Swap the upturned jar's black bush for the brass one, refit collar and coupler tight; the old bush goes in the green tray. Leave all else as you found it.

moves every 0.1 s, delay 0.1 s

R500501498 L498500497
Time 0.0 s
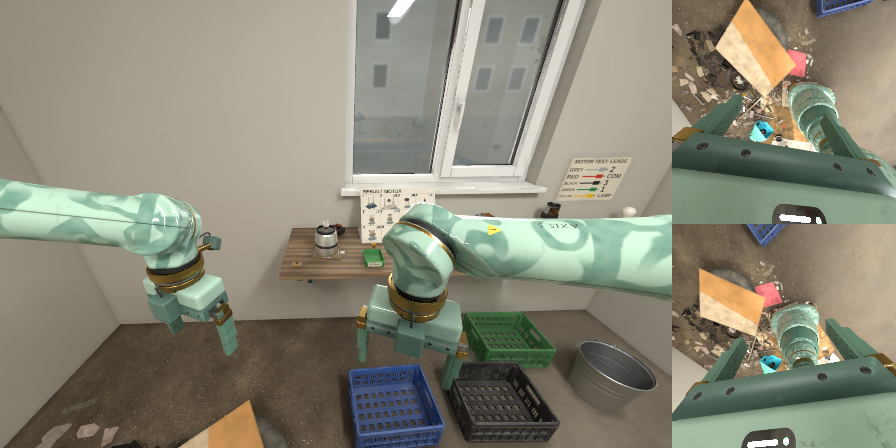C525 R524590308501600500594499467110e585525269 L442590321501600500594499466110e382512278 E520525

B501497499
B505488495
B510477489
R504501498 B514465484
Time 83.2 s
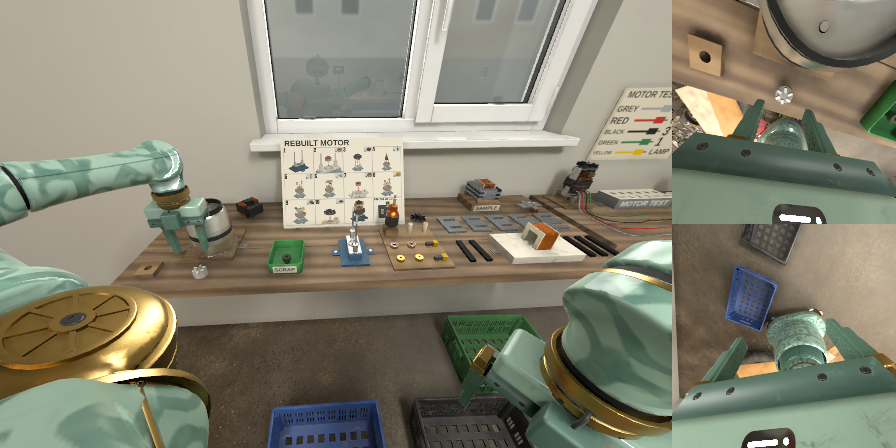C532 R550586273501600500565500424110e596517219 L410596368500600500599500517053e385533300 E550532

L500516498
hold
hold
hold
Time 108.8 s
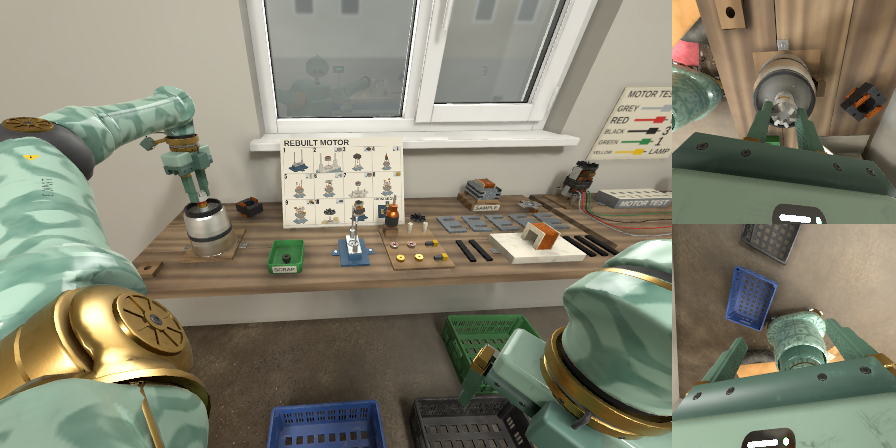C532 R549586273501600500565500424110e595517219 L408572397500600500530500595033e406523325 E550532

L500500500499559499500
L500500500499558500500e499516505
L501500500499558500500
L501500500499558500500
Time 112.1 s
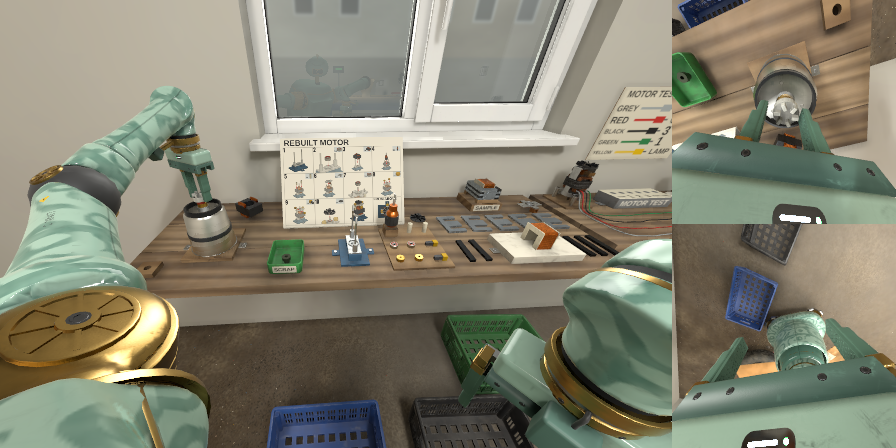C532 R549586273501600500565499424110e595517219 L408572397500600500409500542044e405539328 E550532

L499499499501443501500e499501499
L499499499501443500500
L500499499501443500500
L500500499500442500500
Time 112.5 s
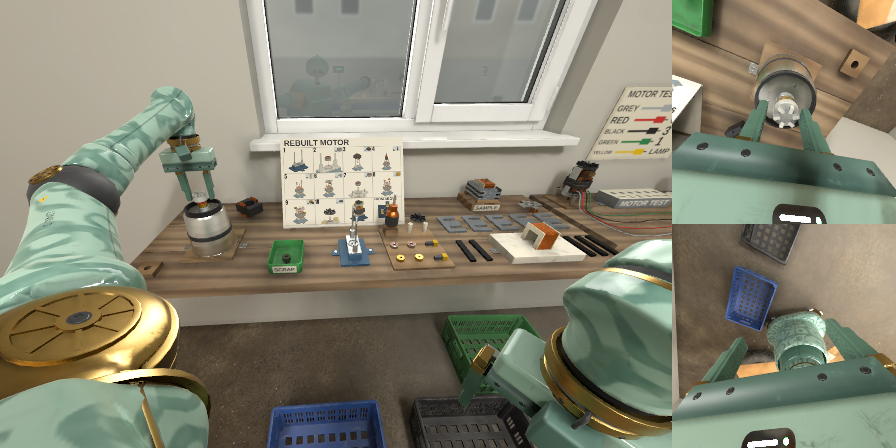C532 R549586273501600500565499424110e595517219 L408572397500600500405500468044e405538328 E550532

L500500500500442501500
L499499500501443501500
L500499499501442501500
L500499499501442500500
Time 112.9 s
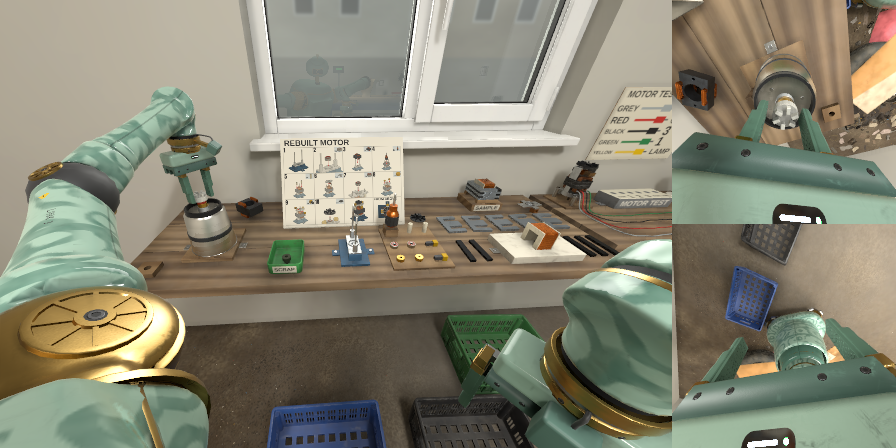C532 R549586273501600500565499424110e595517219 L408572397500600500459500409044e405537328 E550532

L500500499501443500500e499499499
L499500500501443500500
L499499499500443501500
L499499499500443501500
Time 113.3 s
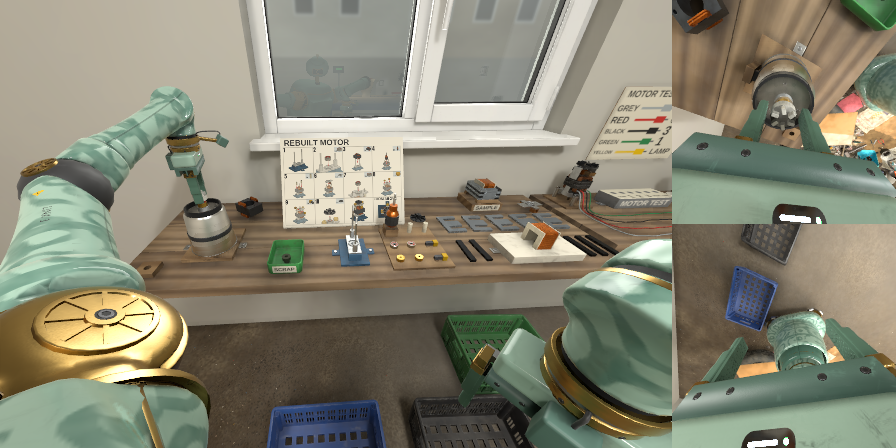C532 R549586272501600500565499424110e595517219 L408572397500600500540500408044e404536327 E550532

L500500499501442501500
L500500500501442500500
L500499499501443500500e499495498
L499499499501443500500
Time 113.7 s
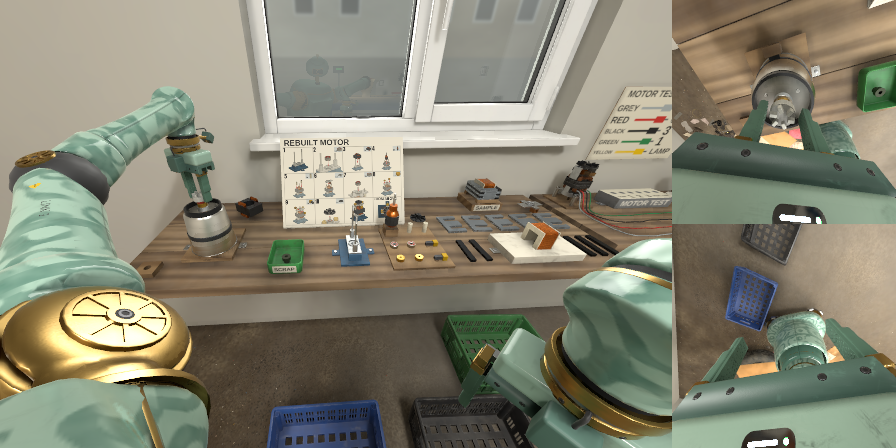C532 R549586273501600500565499424110e595517219 L408572397500600500594500467044e404533327 E550532

L499499499501443500500
L500500500501443500500
L500499500501442501500
L500499499500442501500
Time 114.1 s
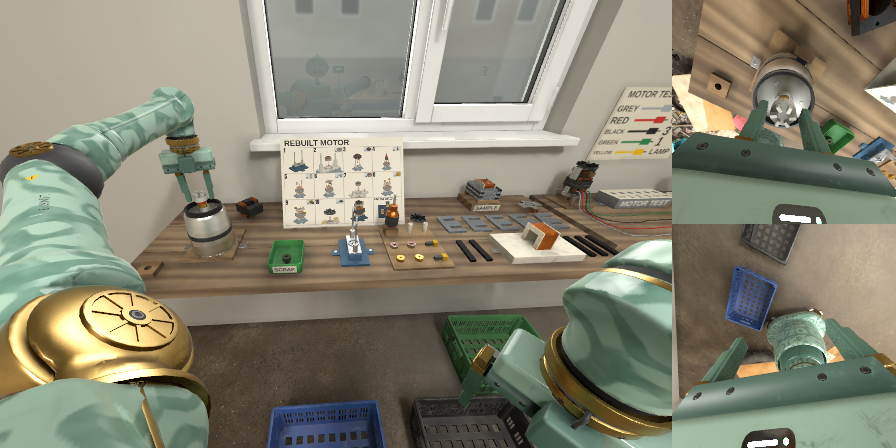C532 R549586273501600500565499424110e595517219 L408572397500600500589500546044e404530326 E550532

L499499499501443500500e502488500
L500500500501456500500
L500499500501478500500
L500499499500493500500
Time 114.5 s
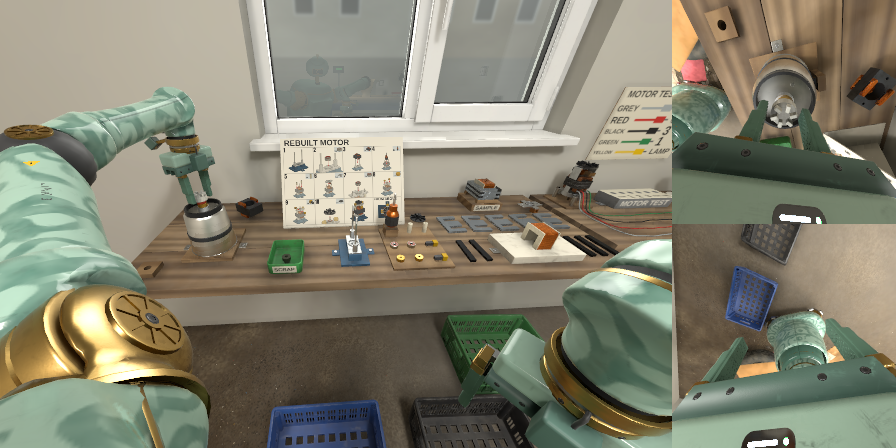C532 R549586273501600500565499424110e595517219 L408572397500600500532500595044e405525326 E550532

hold
L499499500500501500460
L500499500500501500460
L500500499500500500464
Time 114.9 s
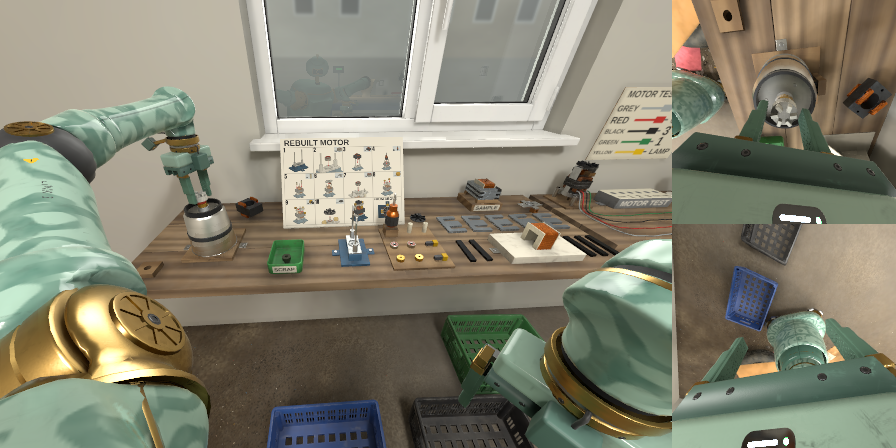C532 R549586273501600500565499424110e595517219 L408572397500600500526500597035e405524325 E550532

hold
L500500500500513500500
L500500500500535499500
L500500500499551499500
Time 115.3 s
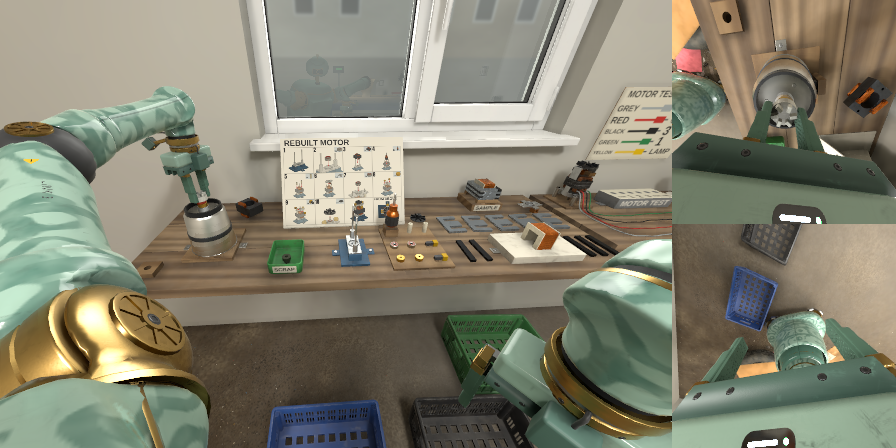C532 R549586273501600500565499424110e595517219 L408572397500600500532500595032e405525326 E550532

L501500500499556499500
L501500500499558499500
L501500500499559499500e499515502
L501500500499559499500
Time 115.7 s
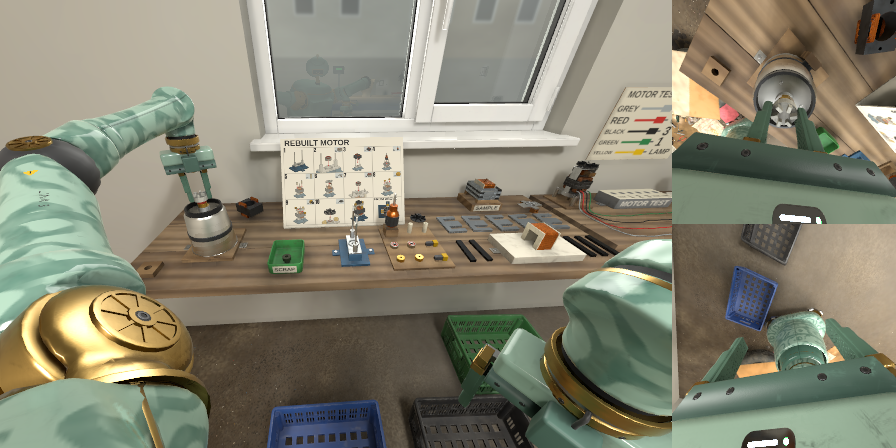C532 R549586273501600500565500424110e595517219 L408572397500600500588500547032e404529326 E550532

L501500500499559499500
L501500501499558499500
L502500501499558499500
L502500501499558499500
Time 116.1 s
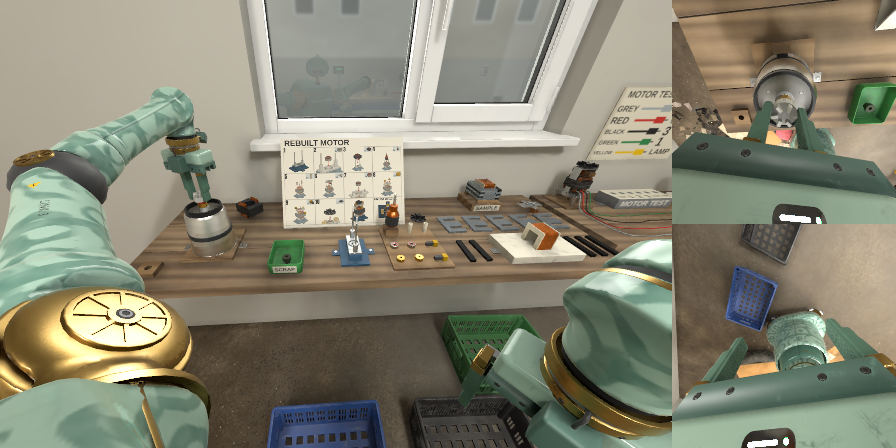C532 R550586273501600500565500424110e595517219 L407572397500600500594500466032e404534327 E550532

L502500501499558499500
L502500500499558498500
L503500500499558498500
L503500500498559498500
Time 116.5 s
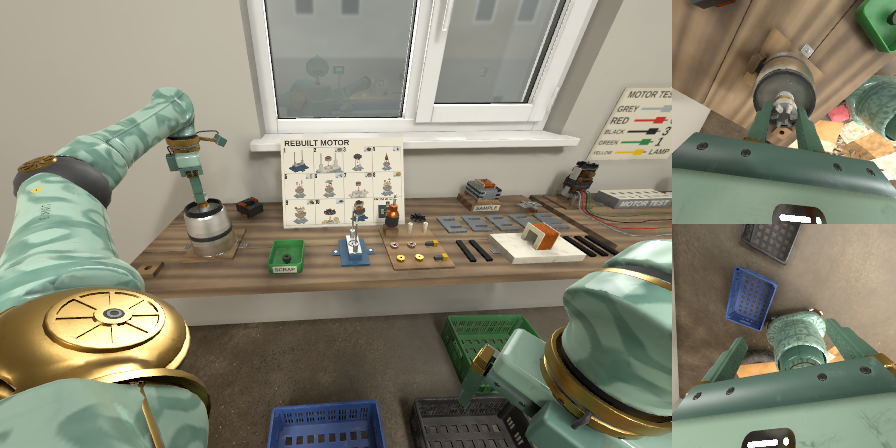C532 R549586273501600500565499424110e596517219 L407572397499600501540501408032e404535327 E550532

L503500500498558499500
L503499500498558499500e503508503
L503499500498559499500
L503499500498558499500
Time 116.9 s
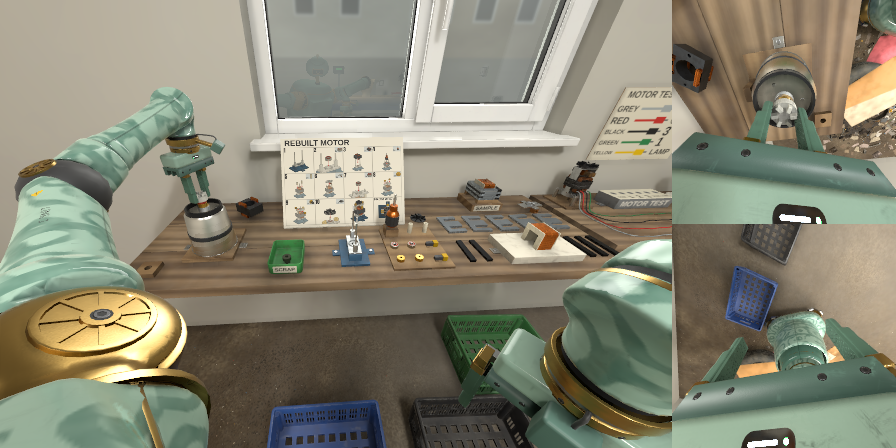C532 R550586273501600500565499424110e596517219 L407572397499600501460501408032e404537327 E550532

L503499500498556499500
L503499499498551500500
L503499499498541500500
L502499499499534500500
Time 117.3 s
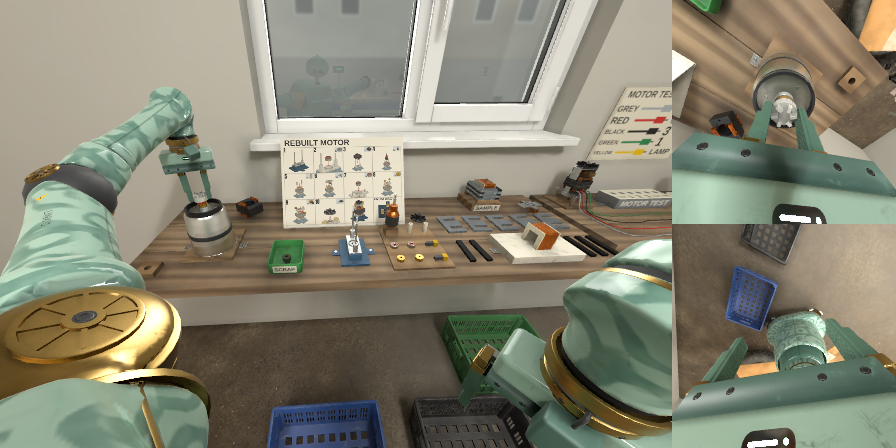C532 R550586273501600500565499424110e596517219 L407572397500600501407501463032e405538328 E550532

L502499500499532500500
L502499500500531500500
L502499501500532500500
L502499501500532499500
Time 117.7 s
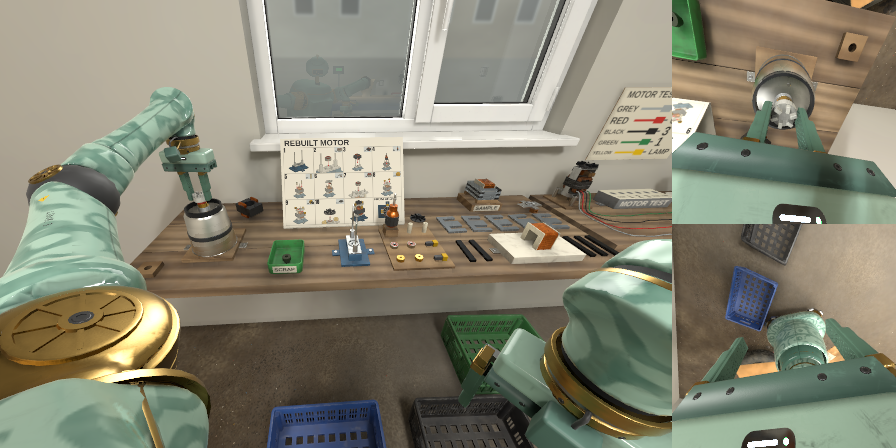C532 R549586273501600500565499424110e596517219 L407572397500600500400500505033e405538328 E550532

L502499500499531499500
L502499500500524499500
L502499500500514500500
hold
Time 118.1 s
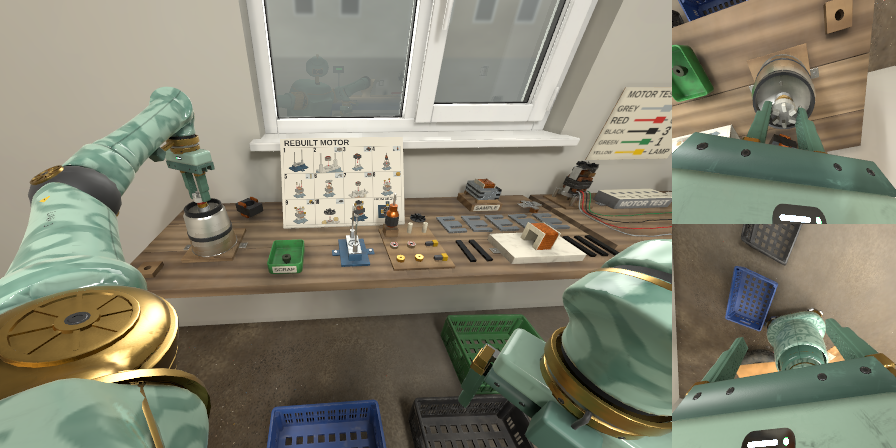C532 R549586273501600500565499424110e596517219 L407572397500600500410500543033e405539328 E550532

hold
L502499499500501500514
hold
hold
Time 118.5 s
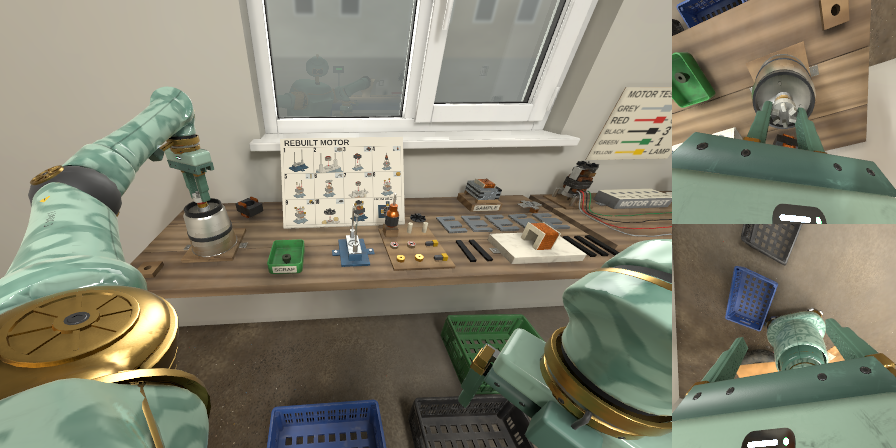C532 R549586273501600500565499424110e596517219 L408572397500600500411500546041e405539328 E550532

hold
L499498500
L500488500
L500478499
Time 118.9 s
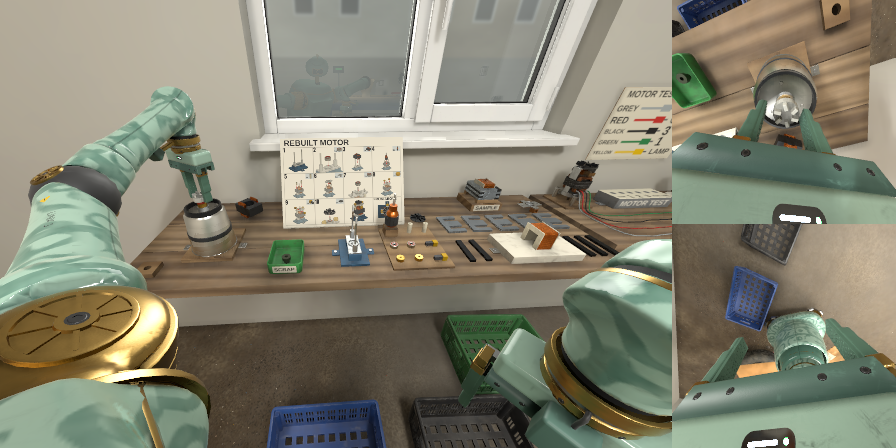C532 R549586273501600500565499424110e595517219 L408572397500600500412500547046e405539329 E550532

L498474494500499500503
L495476487500497500507
L489479473501494500500
L484482460501492500505e462473459
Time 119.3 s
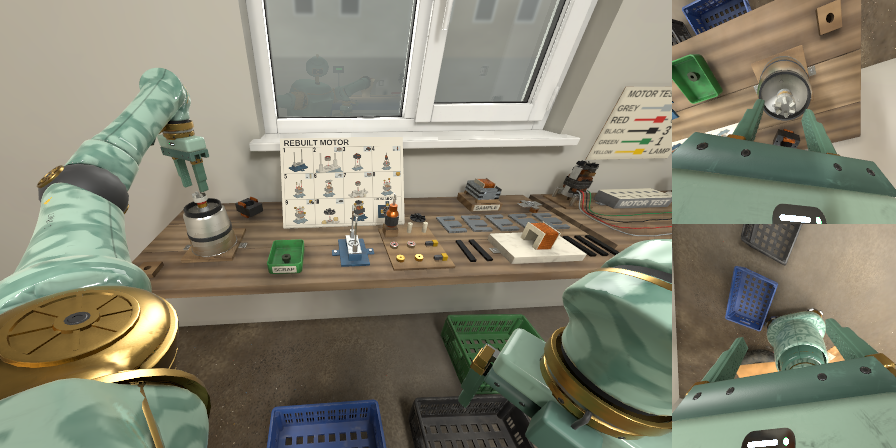C532 R549586273501600500565499424110e595517219 L407563395500600500411500545053e406538329 E550532

L481485451500491500500e461465448
L482489449500490500505e467465444
L482495449500490499500e472477445
L483501451499491499500e478488449
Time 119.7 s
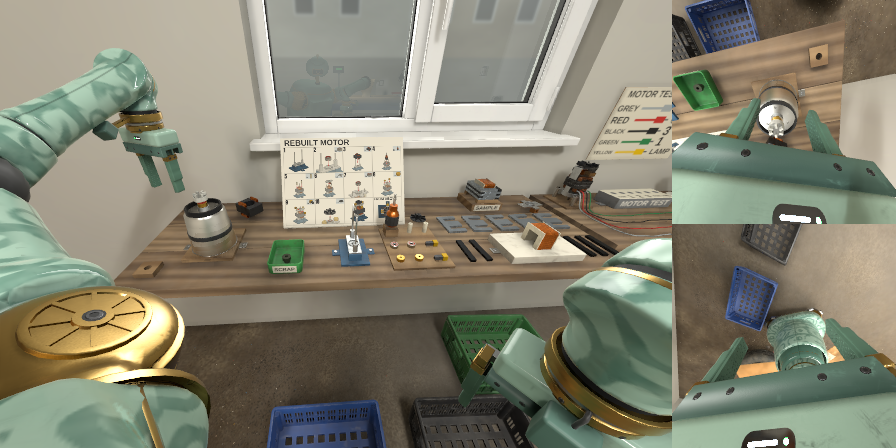C532 R549586273501600500565499424110e595517219 L400557377499600501406499534063e392526310 E550532

L486508462499493499500
L491511475499495499500
L495509488
L498504496499499500503
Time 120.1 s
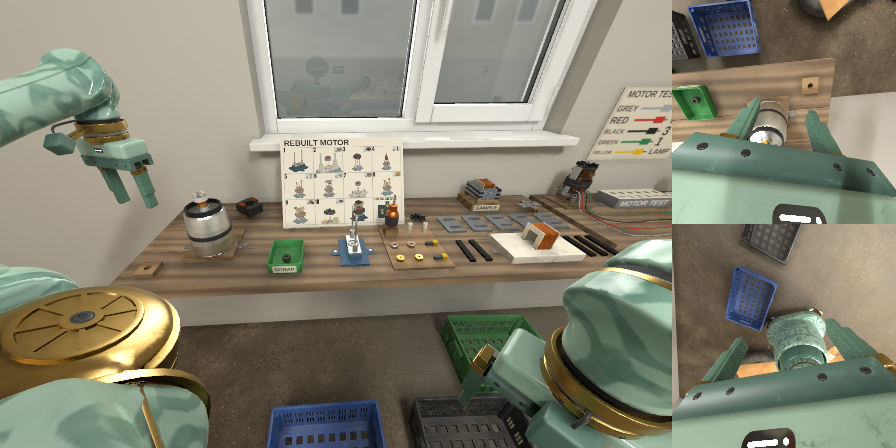C532 R549586273501600500565499424110e595517219 L395559361500600501403499524063e384524293 E550532

L500500499500499500500
hold
hold
hold
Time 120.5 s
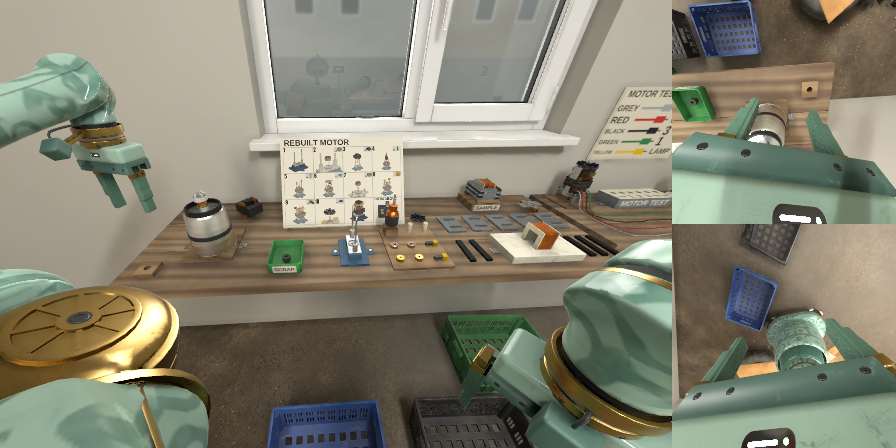C532 R549586273501600500565499424110e595517219 L395560360500600500403500522066e384525292 E550532

L500500500
hold
hold
hold
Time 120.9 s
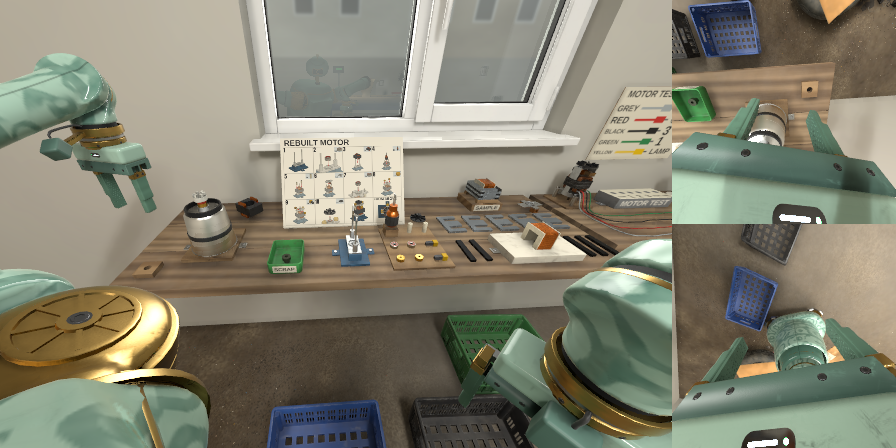C532 R549586273501600500565499424110e595517219 L395560360500600500403500523066e384525292 E550532

hold
hold
hold
hold
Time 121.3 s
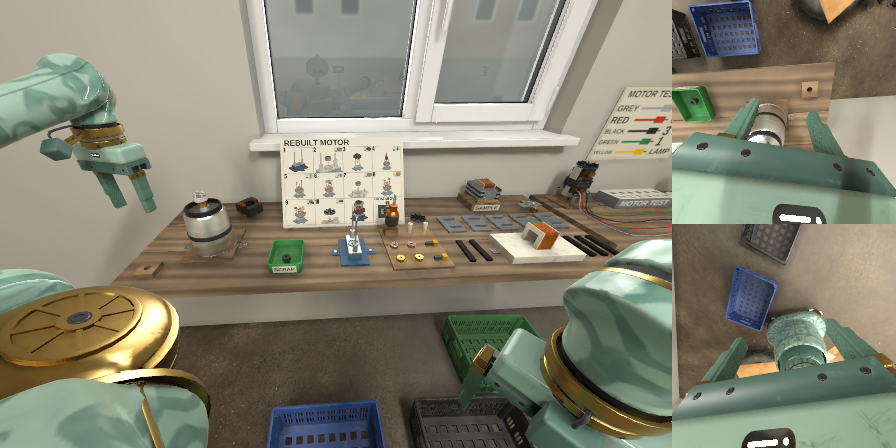C532 R549586273501600500565499424110e595517219 L395560360500600500403500523066e384525292 E550532

done
